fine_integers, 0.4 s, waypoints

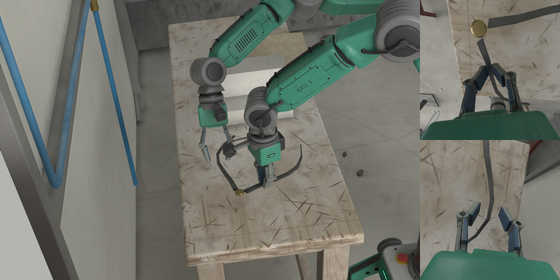R 665 5 95, 1 50 -86, 100 -2 0, 39. L 562 129 109, 0 0 -100, 31 -95 0, 10. Camera 695 1196 1147, -1 -77 -64, -99 9 -9
66525,507,9458,-19501,-19017,-5225,3866,56171,12946,10919,31015,4926,-8,968

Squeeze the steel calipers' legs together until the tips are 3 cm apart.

66511,499,9456,-19509,-19020,-5235,0,56166,12940,10969,30997,4923,6,45
